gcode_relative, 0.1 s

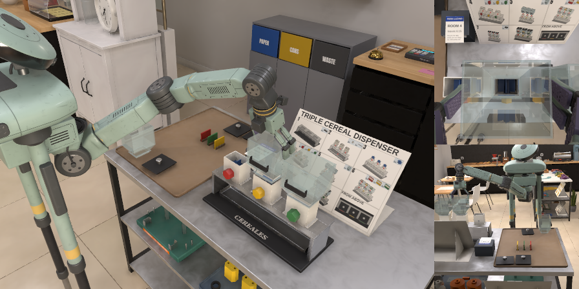R 646 -484 305, 34 0 -94, -1 -100 0, 109. Base. Camera -103 -1022 892, 58 61 -54, 72 -69 0

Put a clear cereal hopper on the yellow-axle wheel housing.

G91 G1 X0.3 Y0.1 Z-3.1 A0.0 B0.0 C0.0 S100.0
